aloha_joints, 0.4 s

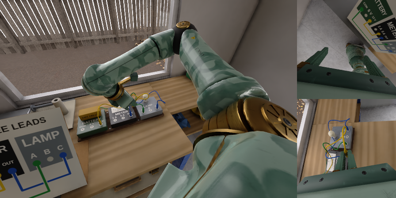R joints 120 46 -116 120 135 -135 44, 430 -320 172, -1 -57 -82, -97 21 -13, 9. L joints 146 47 -124 90 162 -119 75, 489 310 333, -7 0 -100, 0 -100 0, 110. Torso joints 277. Base. Head -52 41. Camera 144 -66 521, 47 -59 -65, -79 -62 0
[2.552, 0.823, -2.156, 1.579, 2.822, -2.069, 1.316, 1.00, 2.093, 0.809, -2.033, 2.088, 2.357, -2.351, 0.763, 0.08, 0.277, 0.000, 0.000, 0.000, -0.903, 0.713]

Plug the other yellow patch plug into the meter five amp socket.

[2.552, 0.824, -2.156, 1.579, 2.822, -2.069, 1.316, 1.00, 2.056, 0.648, -2.112, 2.124, 2.293, -2.429, 0.759, 0.00, 0.277, 0.000, 0.000, 0.000, -0.903, 0.713]
